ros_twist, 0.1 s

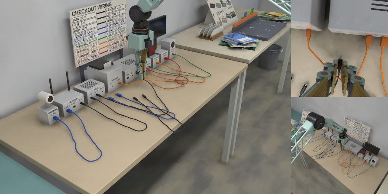R 962 38 864, 0 0 -100, -2 -100 0, 9. Base. Camera -14 1279 1567, 54 -70 -47, -80 -60 -1

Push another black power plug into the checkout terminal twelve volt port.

twist: {linear: {x: 0.139, y: -0.087, z: -0.019}, angular: {x: -0.01, y: 0.01, z: 0.12}}
gripper: {position: 0.000}
cmd_vel: {linear: {x: 0.000, y: 0.000}, angular: {z: 0.00}}
